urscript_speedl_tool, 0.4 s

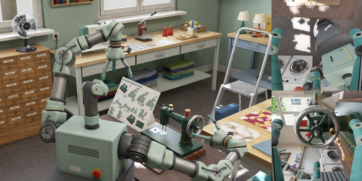R 380 936 1787, -62 0 78, -39 87 -31, 142, tips 0 -83 147, 71 41 147, -71 41 147. L -103 598 1754, 0 100 0, 94 0 -34, 142, tips 0 82 147, 71 -41 147, -71 -41 147. Base. Camera 1150, 0 36 93, 100 0 0

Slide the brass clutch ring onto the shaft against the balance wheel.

speedl(in_tool([-0.116, 0.051, 0.013, -0.13, 0.07, 0.01]), a=5) # right
rq_move(35) # right
set_thumb([0.000, 0.031, 0.001]) # right
set_index([-0.029, -0.017, 0.001]) # right
set_middle([0.028, -0.016, 0.000]) # right
speedl(in_tool([0.000, 0.000, 0.000, 0.00, 0.00, 0.00]), a=5) # left
rq_move(0) # left
set_thumb([0.000, 0.000, 0.000]) # left
set_index([0.000, 0.000, 0.000]) # left
set_middle([0.000, 0.000, 0.000]) # left
set_base([0.000, 0.000, 0.000])
